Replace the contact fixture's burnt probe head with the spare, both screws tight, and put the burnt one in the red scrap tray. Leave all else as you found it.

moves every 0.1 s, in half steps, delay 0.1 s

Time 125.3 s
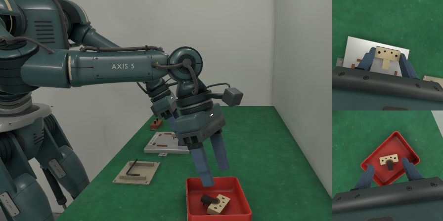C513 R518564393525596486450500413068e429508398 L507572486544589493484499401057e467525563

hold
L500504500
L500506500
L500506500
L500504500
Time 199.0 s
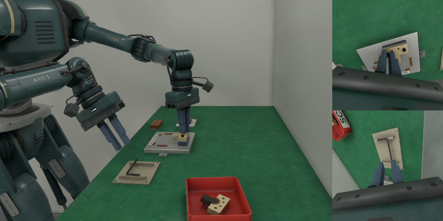C513 R466565443549587491415550515018e395521387 L508570490501600500423501436007e474509556

L499502502503608500500
L499502502502608501500e502498501
L500502503504610501500
L500502503504608501500
L502502501504608501500
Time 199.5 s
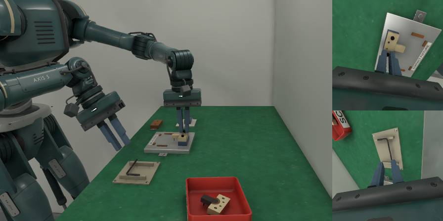C513 R466565443549587491415550515018e395521387 L508570490501600500405501532007e475506556

L502502501503608500500
L502502501503608500500
L502502501503608500500
L502502501503608500500
L502502501504608501500
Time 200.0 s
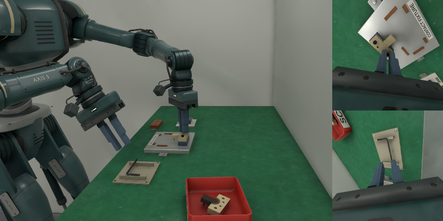C513 R466565443549587491415550515018e395521387 L508570490501600500466501594007e475504556

L502502501504610501500
L503502500503608500500
L503502500502608501500
L503502500503600500510
L503502500503564500505
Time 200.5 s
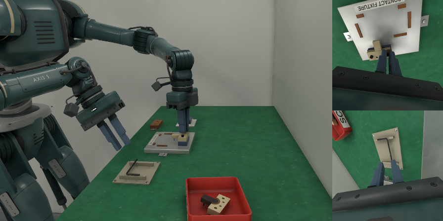C513 R466565443549587491415550515018e395521387 L508570490501600500568499573008e476501556

hold
hold
L500498500498492499500
L500498500498454499500
L500500500498414499500e497512500
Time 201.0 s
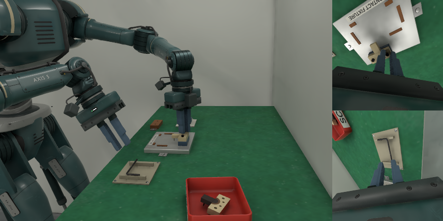C513 R466565443549587491415550515018e395521387 L509570490501600500571499570012e476501556

L498500499497392500500
L500500500497390500500
L500500500498390499500
L500500500498390499500
L500500500497390500500
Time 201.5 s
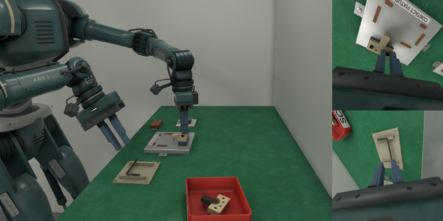C513 R466565443549587491415550515018e395521387 L508570490501600501481500598012e476504556

L500500500497390500500
L500500500498390499500
L500500500498390499500
L500500500498390499500
L500500500498388499500
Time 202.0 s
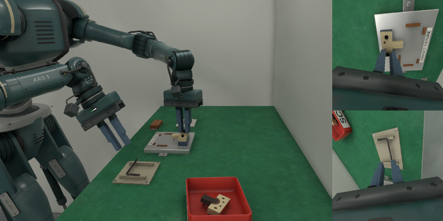C513 R466565443549587491415550515018e395521387 L508570491501600501403501524012e475506556

L500500500497390498500
L500502500496390499500
L500500500497388500500
L500500500498390499500
L498500499498390499500
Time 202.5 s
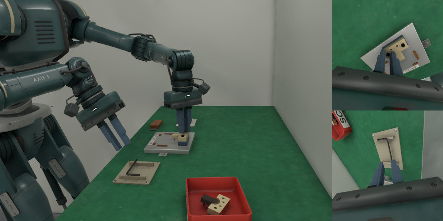C513 R466565443549587491415550515018e395521387 L508570490501600500429501430012e474509556

L500500500497388500500
L500500500497390500500
L500500500498390499500e491520498
L498500499498390499500
L500500500497390500500
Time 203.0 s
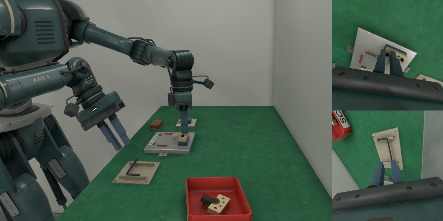C513 R466565443549587491415550515018e395521387 L508571491501600500514500401012e473512556

L500500500497390500500
L500500500498388499500
L498500499498390499500
L500500500497390500500
L500500500497390500500
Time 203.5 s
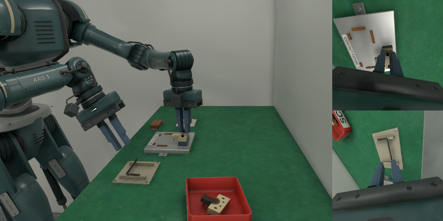C513 R466565443549587491415550515018e395521387 L508571491501600500592499461012e471516555

L500500500497398500500
L500498500498436499500
L500500500500476500500
hold
L500500500
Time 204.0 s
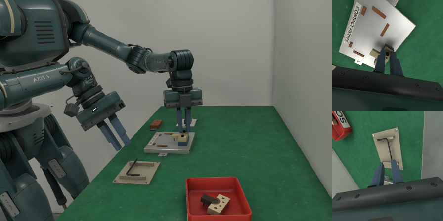C513 R466565443549587491415550515018e395521387 L508571491501600500598499520012e469519554

L500500500500502500488
hold
hold
hold
L500500500500508500500
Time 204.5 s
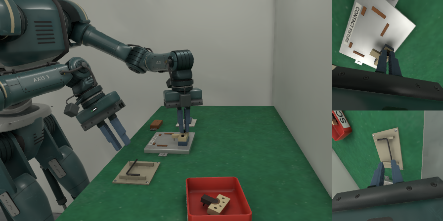C513 R466565443549587491415550515018e395521387 L508571491501600500598499519007e469519554

L500500500501546498500
L500500500503586500500
L500500500503606500500
L500500500503610500500
L500500500503610500500
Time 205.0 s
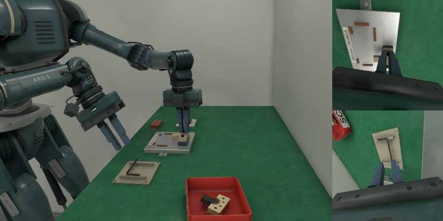C513 R466565443549587491415550515018e395521387 L508570491501600500585499448007e471516555

L500500500503610500500
L500500500504610501500
L500502500504610501500
L500502500502610501500
L500502500502610501500e503494502
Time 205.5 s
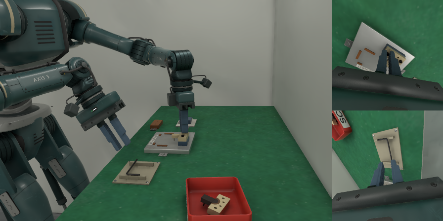C513 R466565443549587491415550515018e395521387 L508570491501600501510500401007e473512556

L500502500503612500500
L500502500503610500500
L500502500502610501500
L500502500502610501500
L500502500503610500500
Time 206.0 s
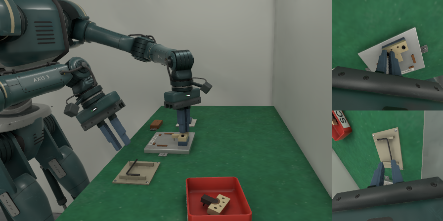C513 R466565443549587491415550515018e395521387 L508570490501600500414501449007e474508556

L500502500503610500500
L500502500504612501500
L500502500504610501500
L500502500502610501500
L500502500502610501500
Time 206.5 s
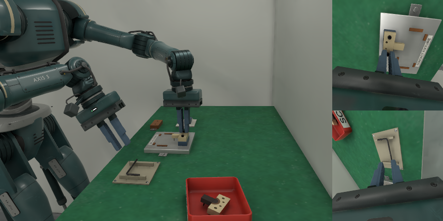C513 R466565443549587491415550515018e395521387 L508570490501600501407501537007e475506556

L500502500503612500500
L500502500503612500500e501496498
L500502500503612502500
L500502500503610502500
L500502500503610500500
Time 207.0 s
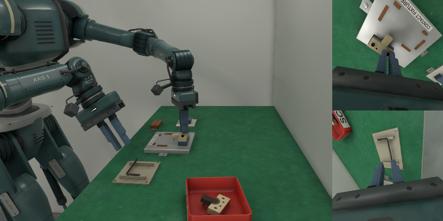C513 R466565443549587491415550515018e395521387 L508570490501600500495500600007e476503556

L500502500503610500500
L500502500503610500500
L500502500504604501510
L500502500502566501505
hold
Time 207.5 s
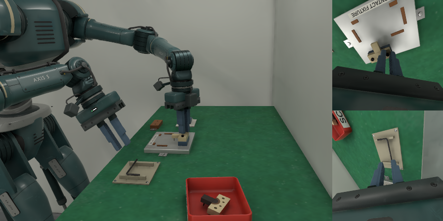C513 R466565443549587491415550515018e395521387 L508571490501600500575499567012e476501556

hold
L502498501500492500500
L503498500500454500500
L501500498498414499500
L498500499498394499500
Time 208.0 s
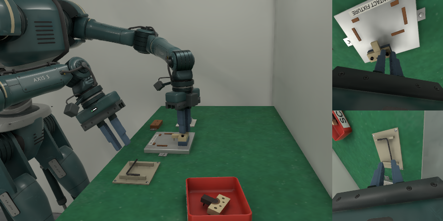C513 R466565443549587491415550515018e395521387 L508570490501600500550499586012e476502556

L499500502498390499500e497514500
L502500501498390499500
L500502500497388500500
L500500500497388500500
L500500500498390499500
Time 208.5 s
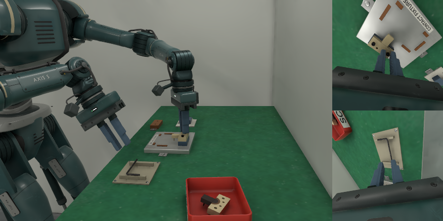C513 R466565443549587491415550515018e395521387 L508571490501600500452500588012e475505556

L500500500498390499500
L498500499497390498500
L500500500498390499500
L500500500497392500500
L500500500496390499500
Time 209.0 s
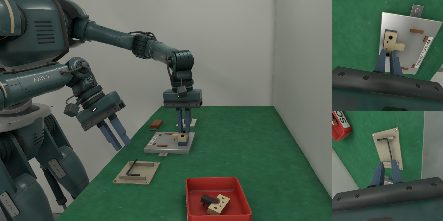C513 R466565443549587491415550515018e395521387 L508571490501600501401501515012e475506556

L499500502498388499500
L500500500498390499500
L500500500498390499500
L500500500497390500500
L500500500497390500500
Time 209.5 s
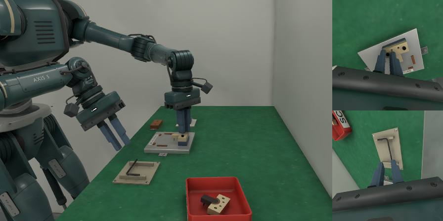C513 R466565443549587491415550515018e395521387 L508571491501600501437501423012e474509556

L500500500498390499500
L500500500498390499500
L498500499497390500500
L500500500497388500500
L500500500498390499500
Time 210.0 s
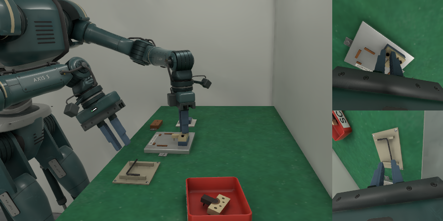C513 R466565443549587491415550515018e395521387 L508571491501600500534500406012e473512556

L500500500498390499500
L500500500498390499500e491520495
L500500500497390500500
L498500499497390500500
L500498500498396499500
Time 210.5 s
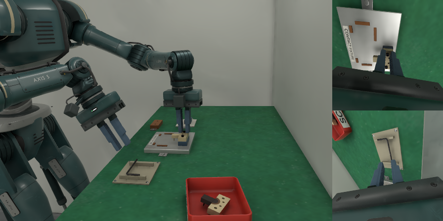C513 R466565443549587491415550515018e395521387 L508571491501600500599499490012e470518555

L500500500498434499500
L500500500500476500500
hold
hold
L500500500500500500488
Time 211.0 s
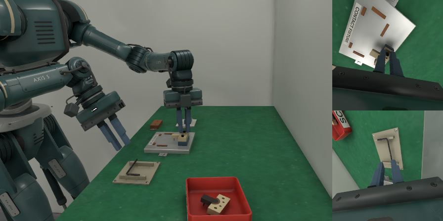C513 R466565443549587491415550515018e395521387 L508571491501600501598499519012e470519554

hold
hold
hold
L500500500500508500500
L500500500500546500500
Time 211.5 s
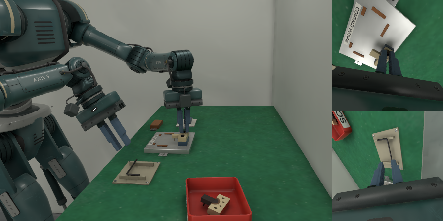C513 R466565443549587491415550515018e395521387 L508571491501600501599499517007e470519554

L500500500502588501500
L500500500503608500500
L500500500503610500500
L500500500503610500500
L500500500503610500500
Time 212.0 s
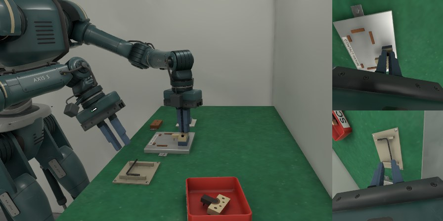C513 R466565443549587491415550515018e395521387 L508571491501600500573499432007e472514556

L500500500502612501500
L500500500502610501500
L500500500503610500500
L500500500503612500500e503492500
L500500500503610500500
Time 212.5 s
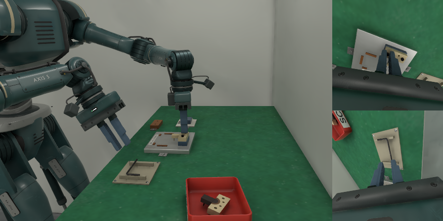C513 R466565443549587491415550515018e395521387 L508570490501600500488500401007e473511556

L500500500503608500500
L500500500503610500500
L500500500504612501500
L500500500504610501500
L500500500503610500500
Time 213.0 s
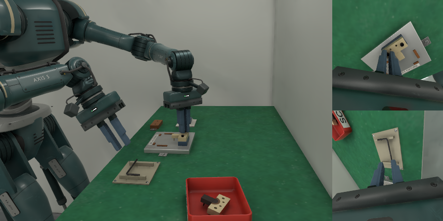C513 R466565443549587491415550515018e395521387 L508570490501600501405501468007e474507556

L500500500502610501500
L500500500502610501500
L502500501503610500500
L502500501503610500500
L502500501503610500500
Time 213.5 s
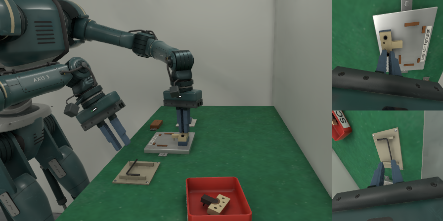C513 R466565443549587491415550515018e395521387 L508570490501600500417501556007e475505556

L502500501503610500500e501498498
L502500501503612500500
L502500501504610501500
L502500501504610501500
L503500500503612500500
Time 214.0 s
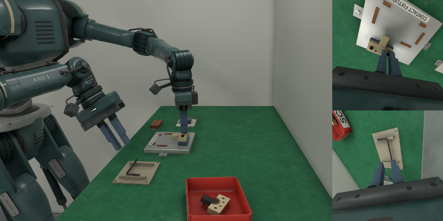C513 R466565443549587491415550515018e395521387 L508570490501600500516499599007e476503556

L503500500502610501500
L503500500503602500510
L501500498503566500505
hold
L500500500
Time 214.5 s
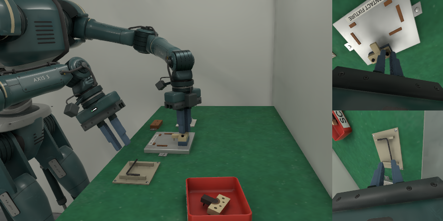C513 R466565443549587491415550515018e395521387 L508570490501600501576499565012e476501555

L500500500500492500500
L500500500498454499500
L500500500498414499500
L499500502497396500500
L500500500497392500500
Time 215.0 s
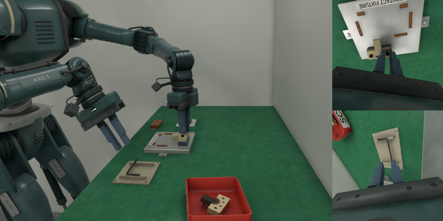C513 R466565443549587491415550515018e395521387 L508570490501600501542499591012e476502555

L500502500498390499500
L500502500498390499500
L498500499498392499500
L500500500498392499500
L500500500497390498500e496516505
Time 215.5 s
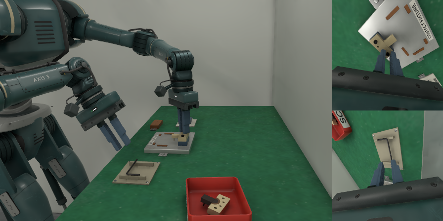C513 R466565443549587491415550515018e395521387 L508571490501600501446500584012e476504556

L500500500496390499500
L499500502497392500500
L500500500498390499500
L500500500498390499500
L500500500497392500500
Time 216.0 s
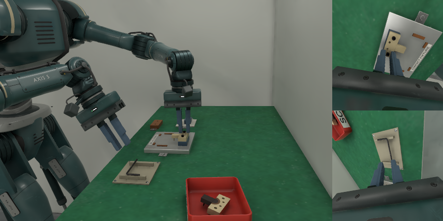C513 R466565443549587491415550515018e395521387 L508571490501600501400501497012e475507556

R500504500 L500500500497392500500
R503510500 L500500500498390499500
R504516498 L500500500498390499500
R506522499 L500500500498392499500
R506526499 L500500500498392499500
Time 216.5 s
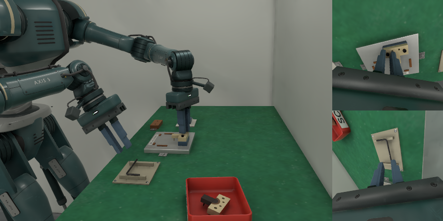C513 R467568443549587491415550515018e394522387 L508571491501600501459501409012e474510556

R508528499 L500500500497392500500
R507526498 L500500500497390500500
R507524498 L500500500498390499500
R506518499 L500500500498390499500
R503512500 L498500499498392499500
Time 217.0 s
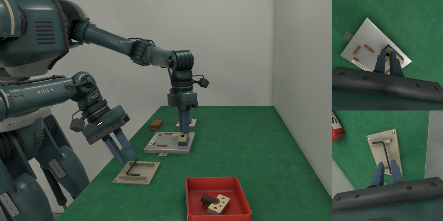C513 R469574442549587491415550515018e394524388 L508571491501600501547500412012e473513556

L498500499497392500500
L500500500497400500500
L500500500498436499500
L500500500500476500500
L500500500500496500500
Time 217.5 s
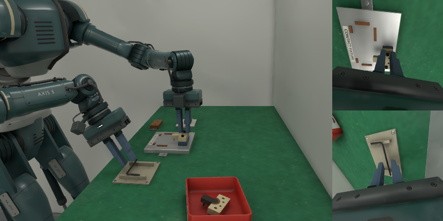C513 R469575442549587491415550515018e394525389 L508571491501600500596499471012e471516555

L500500500
L500500500500500500488
hold
hold
hold
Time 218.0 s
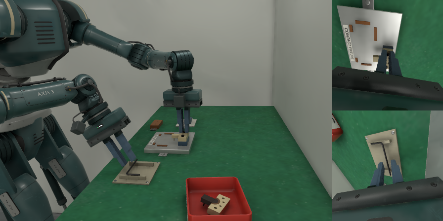C513 R469575442549587491415550515018e394525389 L508571491501600500596499472007e471516555

L500500500500508500500
L500500500500544500500
R500500500500500500491 L500500500503584500500
R503502500 L500500500503602500500
R503504500 L500500500503604500500e503492500
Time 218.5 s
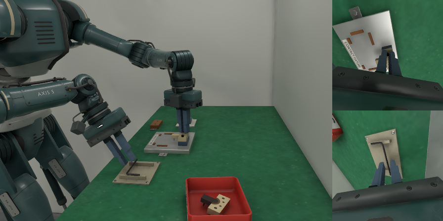C513 R469575442549587491415550515010e394525388 L508571491501600500576499435007e472515555

R506508499 L500500500502604501500
R506510499 L500500500502606501500
R507512498 L500500500503606500500
R507512498 L500500500503604500500
R506508499500502500500 L500500500503606500500
